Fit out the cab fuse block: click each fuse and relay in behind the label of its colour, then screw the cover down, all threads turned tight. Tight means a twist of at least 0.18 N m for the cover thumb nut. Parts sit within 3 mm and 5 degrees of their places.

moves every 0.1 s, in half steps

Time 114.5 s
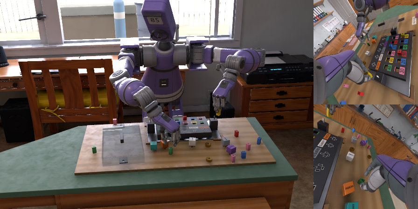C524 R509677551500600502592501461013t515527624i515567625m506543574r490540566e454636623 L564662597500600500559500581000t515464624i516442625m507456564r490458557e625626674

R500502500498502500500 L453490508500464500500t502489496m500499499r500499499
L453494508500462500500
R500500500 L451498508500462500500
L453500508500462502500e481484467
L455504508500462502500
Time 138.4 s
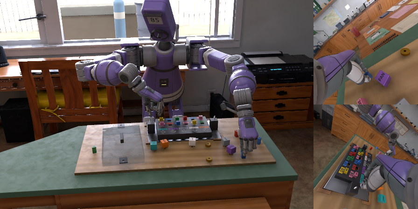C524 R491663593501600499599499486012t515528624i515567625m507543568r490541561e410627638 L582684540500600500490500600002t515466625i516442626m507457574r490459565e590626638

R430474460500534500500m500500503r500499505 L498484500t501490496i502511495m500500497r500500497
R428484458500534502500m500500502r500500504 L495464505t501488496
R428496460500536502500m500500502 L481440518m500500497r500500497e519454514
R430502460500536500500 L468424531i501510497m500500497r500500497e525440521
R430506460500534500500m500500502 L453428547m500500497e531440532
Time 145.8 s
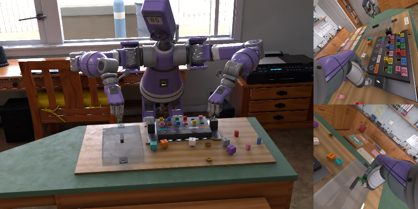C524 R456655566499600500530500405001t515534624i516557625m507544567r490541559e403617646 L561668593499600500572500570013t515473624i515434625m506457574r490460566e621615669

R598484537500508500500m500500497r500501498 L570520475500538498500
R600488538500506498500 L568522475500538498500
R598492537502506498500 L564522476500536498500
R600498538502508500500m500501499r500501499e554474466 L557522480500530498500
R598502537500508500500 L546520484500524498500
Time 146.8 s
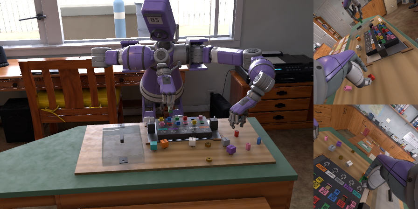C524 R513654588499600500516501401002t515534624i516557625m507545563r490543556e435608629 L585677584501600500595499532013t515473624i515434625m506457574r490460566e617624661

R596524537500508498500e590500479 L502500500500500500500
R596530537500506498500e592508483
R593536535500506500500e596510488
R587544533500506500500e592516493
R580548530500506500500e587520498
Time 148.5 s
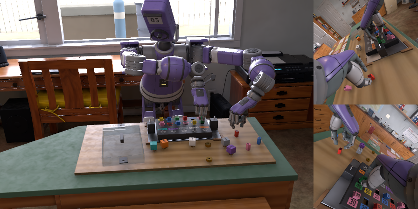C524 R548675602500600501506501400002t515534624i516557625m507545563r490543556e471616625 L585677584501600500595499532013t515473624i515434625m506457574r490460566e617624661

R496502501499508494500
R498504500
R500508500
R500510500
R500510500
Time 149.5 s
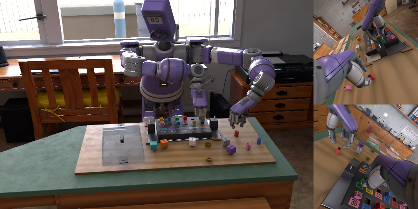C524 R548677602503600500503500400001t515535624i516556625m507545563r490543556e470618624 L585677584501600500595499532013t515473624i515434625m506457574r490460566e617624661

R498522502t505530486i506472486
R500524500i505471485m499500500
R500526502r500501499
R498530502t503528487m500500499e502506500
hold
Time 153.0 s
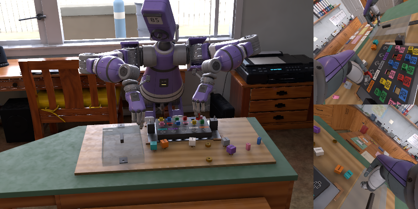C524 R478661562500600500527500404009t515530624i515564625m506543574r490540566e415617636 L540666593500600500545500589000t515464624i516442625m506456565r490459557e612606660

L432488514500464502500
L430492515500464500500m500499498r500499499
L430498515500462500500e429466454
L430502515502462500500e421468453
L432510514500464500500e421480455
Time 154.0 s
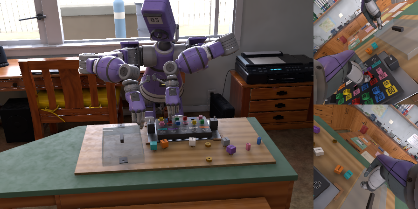C524 R478661562500600500527500404009t515530624i515564625m506543574r490540566e415617636 L510673600500600500494500600001t515464624i516442625m507455563r490458556e579599640

L500514500500498500500
hold
L500502500
hold
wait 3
L502500500496498501500
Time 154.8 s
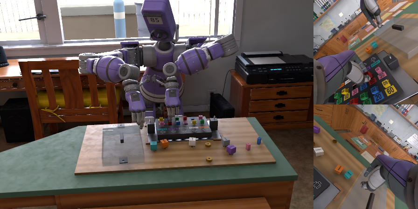C524 R478661562500600500527500404009t515530624i515564625m506543574r490540566e415617636 L510674600500600500493500600001t515464624i516442625m507455563r490458556e579600639

L502502502492494502500
L500508502
L500512500
L500510500
L500508500
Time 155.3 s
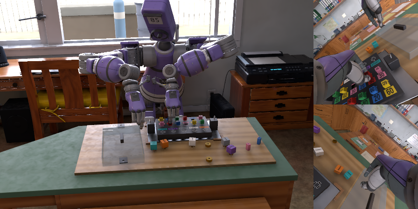C524 R478661562500600500527500404009t515530624i515564625m506543574r490540566e415617636 L510676600499600497491503600001t515464624i516442625m507455563r490458556e578601638

L500506500
hold
hold
L500510500t502482494i503517493m500500501r500500501
L500518502t503472488i505527487
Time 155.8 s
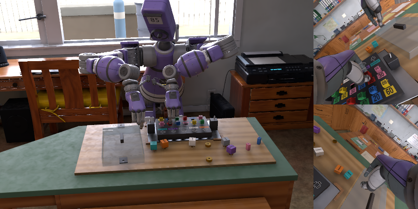C524 R478661562500600500527500404009t515530624i515564625m506543574r490540566e415617636 L510677600499600497491503600000t515463624i516442625m507455563r490458556e578602638

L502522502t504471486i506528485e495504497
L502524502t504471486i506529485r500499500
L502528502m500500499
L502526500
L502524502
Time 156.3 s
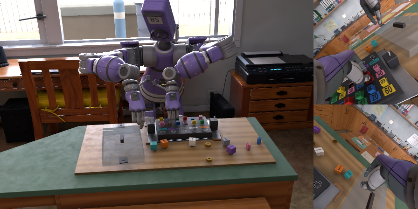C524 R478661562500600500527500404009t515530624i515564625m506543574r490540566e415617636 L510679600499600496491504600000t515462623i516442625m507455563r490457556e578602638

L502522502
L502512500
L502502500
L500502500
hold
hold
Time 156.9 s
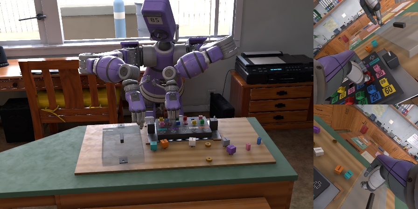C524 R478661562500600500527500404009t515530624i515564625m506543574r490540566e415617636 L510679600499600497491503600000t515463623i516442625m507455563r490457556e578602638

L502502500t502484494i503515494
L502500500t500501500i500501500
Li500499500
L500498500t499501500i499499500
L500490500t500501500i500498500
L500476500t500502500i500498500
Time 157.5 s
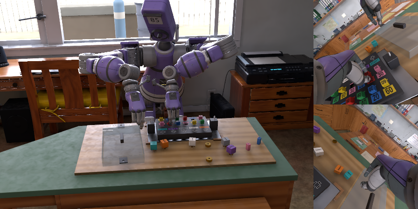C524 R478661562500600500527500404009t515530624i515564625m506543574r490540566e415617636 L511677600499600497491503600004t515466624i516439625m507455563r490457556e578602638

L500458500502500500500t500503499i500498499
L500446500t500503500m500500501r500500501e505470515
L500448500504500499500t500503500i499499500m500501505r500502504e503468516
L500456500i499499501m500501504r500503507e503474514
L500470498502500500500t501501501m500501507r500502507
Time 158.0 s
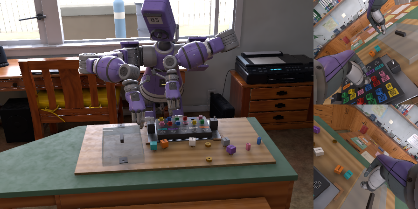C524 R478661562500600500527500404009t515530624i515564625m506543574r490540566e415617636 L511665600500600499491501600008t514469624i515437625m507456566r490459562e579595641

L500484498502500500500i500499500r500501505
L500492500t500501501
Lm500500502
L500500500m500500502r500500501
Lm500500502
Lm499500502
Lm499500502 B503504500
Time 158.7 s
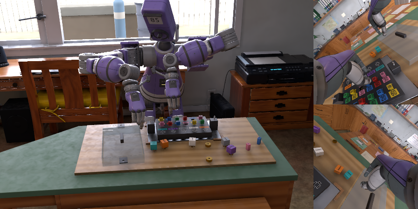C524 R478661562500600500527500404009t515530624i515564625m506543574r490540566e415617636 L511663600500600500491500600010t515471625i515436625m507457573r490460566e580594642

B507512500
B511520500
B513526500
B515529500
B516530500
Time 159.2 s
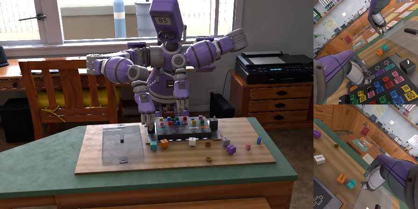C524 R490661557500600500527500404009t515530624i515564625m506543574r490540566e427617631 L522663595500600500491500600010t515471625i515436625m506457574r490460566e591594637

B516528500
B514525500
B510518500
B506511500
hold
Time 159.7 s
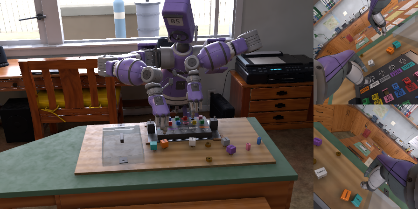C524 R502661551500600500527500404009t515530624i515564625m506543574r490540566e439617625 L535663589500600500491500600010t515471625i515436625m506457574r490460566e603594631

hold
hold
hold
hold
hold
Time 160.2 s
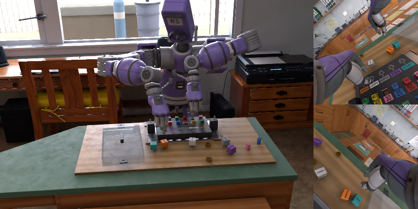C524 R502661551500600500527500404009t515530624i515564625m506543574r490540566e439617625 L534663589500600500491500600010t515471625i515436625m506457574r490460566e603594631

Rt500497501i500505501m500500503
Rt500486503i501517503m499503519
Rt500471502i503530502m498517539
Rt500464498i507533498m498547545
Rt501472496i506525496m501558531
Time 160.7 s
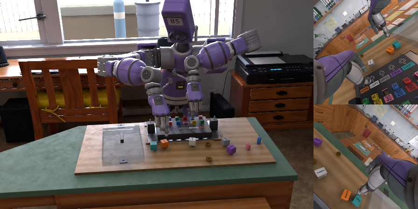C524 R502661551500600500527500404058t515504627i518593628m504561614r490540566e439617625 L534663589500600500491500600010t515471625i515436625m506457574r490460566e603594631

Ri505513497m502542511
Rm502522500
Rm501508499
hold
hold
hold
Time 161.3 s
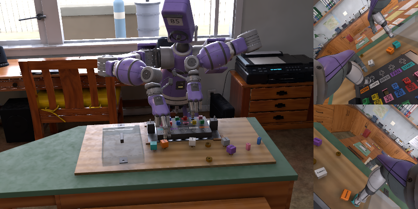C524 R502661551500600500527500404096t515488623i523605625m507606625r490540566e439617625 L534663589500600500491500600010t515471625i515436625m506457574r490460566e603594631

hold
Rt500502500i500499500m500499500 L502498500
R506494501t500511501i500494501m500493500 L512490499
R515490503t499516501i500489500m500488500 L529482500
R530490506t499515500i501492499m500487500 L562478501e563508526
R545496509t500513500i501495498m500487500 L590480499e589524536
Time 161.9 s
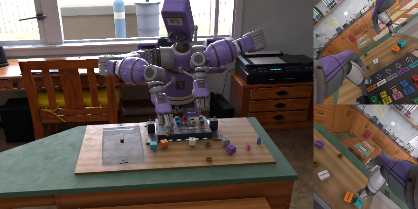C524 R506659552500600500527500404073t515505624i524592626m506593625r490540566e441616624 L544659589500600500491500600010t515471625i515436625m506457574r490460566e610594634

R553500509t500514500i501493499m500488500 L604486498
R553504511t500515500i500488500m500488500 L608490500
R552508512t500506500i500487500m500488500 L608492500e588540559
R551510510t500502500i500487500m500489500 L608496500
R553512509t500501500i500495500m500495500 L610500499
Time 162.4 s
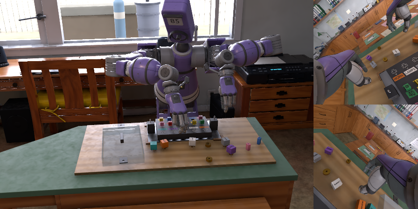C524 R521661555500600500527500404043t515518624i524576625m506575625r490540566e449616620 L573657588500600500491500600010t515471625i515436625m506457574r490460566e635604650

R553510509i500495500m500496500 L608500498
R551510510t500503500e538496486 L604504498
R552512512t500501500i500499500m500499500e536494488 L602506499
R553512511t501506499i499497499m500497499r500500499 L588508500
R551514510t500501500i499500500m500499500r500500501 L569510500
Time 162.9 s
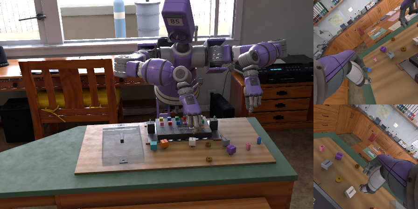C524 R534664557500600500527500404037t515521624i524573625m506572625r490540565e459615616 L598658588500600500491500600010t515471625i515436625m506457574r490460566e649613667

R551516508t500504500i500498500m500498500r500500499 L545512499
R549514508t500498501i500500501m500501501r500500501 L524510499
R551514510 L510506500
R552516512t500498500
R550516512e543504493
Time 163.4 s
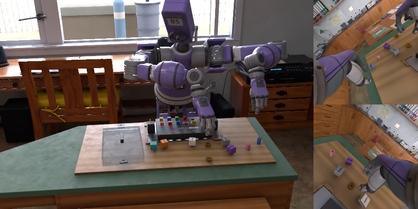C524 R549669560500600500527500404036t515521624i523572626m506572625r490540566e471618613 L604661588500600500491500600010t515471625i515436625m506457574r490460566e651616671

R551516510e546504494
R551516508e544504497 Le498490500
R551520510
R549520510 L500500500
R545520511
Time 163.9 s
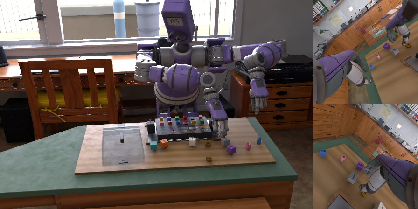C524 R562673563500600500527500404036t515521624i523572626m506572625r490540566e483620612 L604661588500600500491500600010t515471625i515436625m506457574r490460566e650615672

R537518509
R530516506
R517512503
R508510500
R504506499
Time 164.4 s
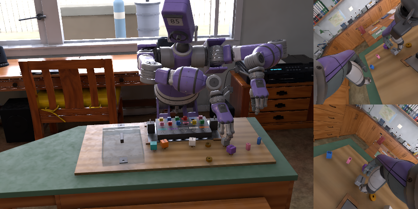C524 R568677564500600500527500404036t515521624i523572626m506572625r490540566e489622612 L604661588500600500491500600010t515471625i515436625m506457574r490460566e651615672

R502504502
hold
hold
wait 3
R502508498
R501518496t500503500i500496500m500497500
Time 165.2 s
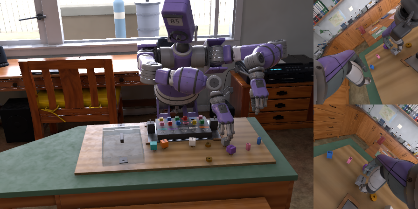C524 R568678564500600500527500404036t515521624i523572626m506572625r490540566e490623612 L604661588500600500491500600010t515471625i515436625m506457574r490460566e651615672

R502524498t500505500i500494500m500495500
R500524500i500494500m500495500e502508500
R500520500t500504500i500494500m500494500e502506500
R500512500t500504500i500494500m500494500e500504500
R500508500t500501500i500498500m500499500
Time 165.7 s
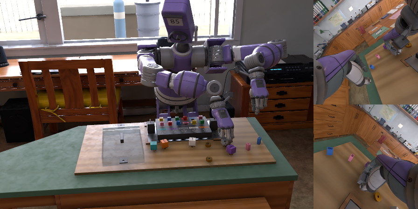C524 R569683564500600500527500404025t515525625i523565626m506565626r490540566e490625612 L604661588500600500491500600010t515471625i515436625m506457574r490460566e651615672

Rt500507498i500497498m500498498r500500499
Rt501514496i499494497m500495497r500500497
Rt502518495i499492497m499493497
Rr500500497
R498500500500498500500i499491498m499493498r500500497
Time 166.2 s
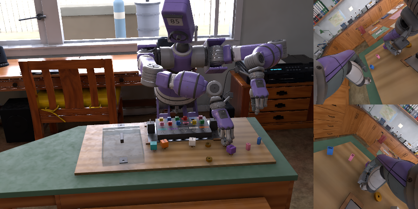C524 R569683564500600500527500404023t515527624i524564625m506565625r490540563e490625612 L604661588500600500491500600010t515471625i515436625m506457574r490460566e651615672

R495490503500494500500
R487480505500488500500r500500497
R476474511500480500500
R466474515500470500500r500501497
R463476518500466500500
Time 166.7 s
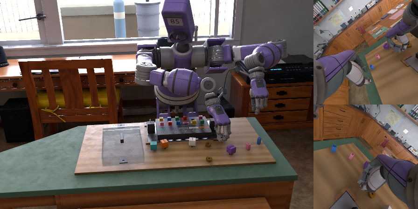C524 R564679566500600500541500409023t515527624i524564625m506565625r490541559e481623612 L604661588500600500491500600010t515471625i515436625m506457574r490460566e651615672

R461476518500464500500e432484506
R461480520500464500500r500501498
R459484521502464500500
R459488519502464500500
R459486519502462500500
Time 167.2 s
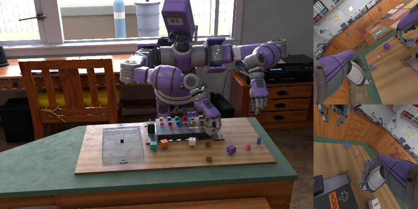C524 R553673571500600499569499428023t515527624i524564625m506565625r490542556e464621614 L604661588500600500491500600010t515471625i515436625m506457574r490460566e651615672

R461488520500464500500
R459488521500464500500
R459490519502464500500
R461492518502464500500
R459494519500462502500
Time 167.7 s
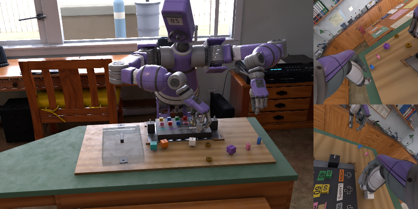C524 R542671577501600500590499455023t515527624i524564625m506565625r490542556e452624618 L604661588500600500491500600010t515471625i515436625m506457574r490460566e651615672

R459494519500462502500e470506512
R461496518500464500500e474504512
R461498518500466500500
R461500518500464500500
R463506518502466502500
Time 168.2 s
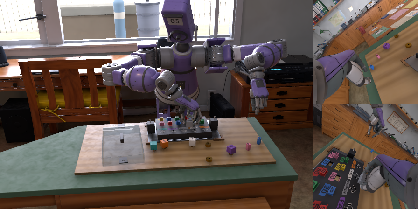C524 R531670582501600499599499489023t515527624i524564625m506565625r490542556e444627621 L604661588500600500491500600010t515471625i515436625m506457574r490460566e651615672

R470510514502472502500
R476514511500478500500
R483516508500486500500
R491516506500492502500
R497510503500496502500
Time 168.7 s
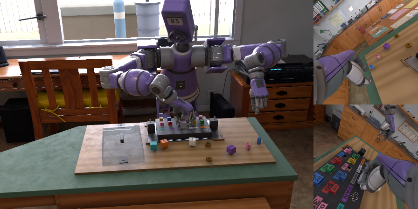C524 R525673585500600500600500506023t515527624i524564625m506565625r490542556e441630623 L604661588500600500491500600010t515471625i515436625m506457574r490460566e651615672

R500504500
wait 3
R500500500
hold
hold
R504502499502502498500
R508504498501504496500
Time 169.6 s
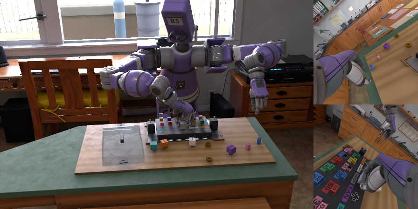C524 R526674585501600500600499506023t515527624i524564625m506565625r490542556e441631623 L604661588500600500491500600010t515471625i515436625m506457574r490460566e651615672

R506506499
R502506500
R500508500
R500510500
hold
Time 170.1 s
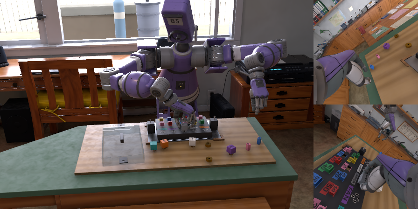C524 R526676585502600500600498505023t515527624i524564625m506565625r490542556e441632623 L604661588500600500491500600010t515471625i515436625m506457574r490460566e651615672

hold
R500512500t501520494i498489496m500491496r500501500
R500520500t503531488i497483494m500485494
R498526500t504535486i497481493m500484493
R498530500t504536485
